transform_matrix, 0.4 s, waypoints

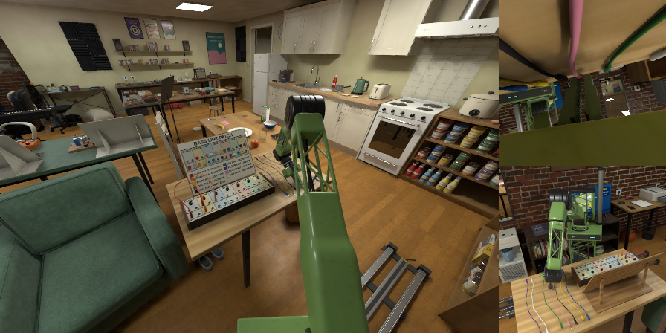R 779 -146 816, -70 -42 -57, 51 -86 1, 9. Base. Head -2 35. Camera 28 192 1493, 82 -3 -57, -3 -100 0
matrix: 0.495 0.514 -0.701 0.779 0.291 -0.858 -0.423 -0.146 -0.819 0.005 -0.574 0.816; gripper: 0.009
base: 0.000 0.000 0.000
head: -0.033 0.606

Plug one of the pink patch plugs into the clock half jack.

matrix: 0.659 0.535 -0.529 0.858 0.383 -0.844 -0.376 -0.103 -0.647 0.046 -0.761 0.917; gripper: 0.000
head: -0.035 0.606
